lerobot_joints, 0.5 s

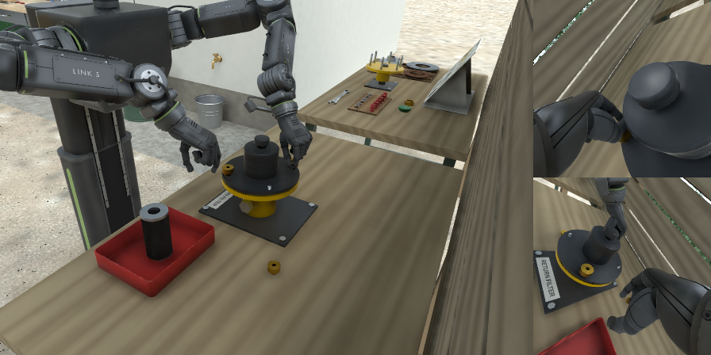R joints 117 57 -123 131 64 -47 54, 453 -147 180, 0 0 -100, 86 51 0, 22, tips 12 15 104, 12 63 105, 5 36 62, -8 34 55, -18 32 50. L joints 109 28 -125 102 64 -39 66, 563 53 133, -1 0 -100, -91 42 0, 0, tips 21 -46 97, 14 -50 104, 6 -38 52, -9 -36 47, -18 -35 43. Torso joints 757. Base. Camera 906 -681 572, -42 75 -51, 86 51 4
{"right_j1.pos": 117.4, "right_j2.pos": 56.9, "right_j3.pos": -123.1, "right_j4.pos": 130.9, "right_j5.pos": 64.2, "right_j6.pos": -47.0, "right_j7.pos": 53.9, "right_grip.pos": 28, "right_thumb_x.pos": 12.3, "right_thumb_y.pos": 15.0, "right_thumb_z.pos": 104.0, "right_index_x.pos": 12.3, "right_index_y.pos": 63.5, "right_index_z.pos": 105.2, "right_middle_x.pos": 5.4, "right_middle_y.pos": 36.1, "right_middle_z.pos": 62.0, "right_ring_x.pos": -8.5, "right_ring_y.pos": 33.7, "right_ring_z.pos": 55.2, "right_little_x.pos": -17.6, "right_little_y.pos": 32.5, "right_little_z.pos": 50.0, "left_j1.pos": 108.6, "left_j2.pos": 28.2, "left_j3.pos": -124.8, "left_j4.pos": 101.6, "left_j5.pos": 64.4, "left_j6.pos": -38.8, "left_j7.pos": 65.7, "left_grip.pos": 0, "left_thumb_x.pos": 21.0, "left_thumb_y.pos": -46.3, "left_thumb_z.pos": 97.3, "left_index_x.pos": 13.9, "left_index_y.pos": -49.8, "left_index_z.pos": 104.2, "left_middle_x.pos": 5.7, "left_middle_y.pos": -37.5, "left_middle_z.pos": 52.5, "left_ring_x.pos": -8.9, "left_ring_y.pos": -35.6, "left_ring_z.pos": 47.4, "left_little_x.pos": -18.5, "left_little_y.pos": -34.9, "left_little_z.pos": 42.8, "t1.pos": 757.0, "forward.pos": 0.0, "left.pos": 0.0, "turn_left.pos": 0.0}

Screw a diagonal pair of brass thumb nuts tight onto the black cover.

{"right_j1.pos": 113.6, "right_j2.pos": 49.3, "right_j3.pos": -122.4, "right_j4.pos": 110.5, "right_j5.pos": 77.5, "right_j6.pos": -39.1, "right_j7.pos": 36.1, "right_grip.pos": 28, "right_thumb_x.pos": 12.0, "right_thumb_y.pos": 15.3, "right_thumb_z.pos": 104.0, "right_index_x.pos": 12.2, "right_index_y.pos": 63.8, "right_index_z.pos": 105.1, "right_middle_x.pos": 5.4, "right_middle_y.pos": 36.7, "right_middle_z.pos": 61.5, "right_ring_x.pos": -8.6, "right_ring_y.pos": 34.0, "right_ring_z.pos": 55.3, "right_little_x.pos": -17.4, "right_little_y.pos": 32.4, "right_little_z.pos": 50.0, "left_j1.pos": 110.2, "left_j2.pos": 29.5, "left_j3.pos": -124.7, "left_j4.pos": 102.5, "left_j5.pos": 66.4, "left_j6.pos": -39.5, "left_j7.pos": 64.2, "left_grip.pos": 41, "left_thumb_x.pos": 8.8, "left_thumb_y.pos": -3.1, "left_thumb_z.pos": 103.6, "left_index_x.pos": 12.4, "left_index_y.pos": -64.4, "left_index_z.pos": 105.1, "left_middle_x.pos": 4.7, "left_middle_y.pos": -36.8, "left_middle_z.pos": 62.0, "left_ring_x.pos": -8.7, "left_ring_y.pos": -33.9, "left_ring_z.pos": 54.7, "left_little_x.pos": -18.0, "left_little_y.pos": -33.1, "left_little_z.pos": 48.3, "t1.pos": 757.1, "forward.pos": 0.0, "left.pos": 0.1, "turn_left.pos": 0.0}
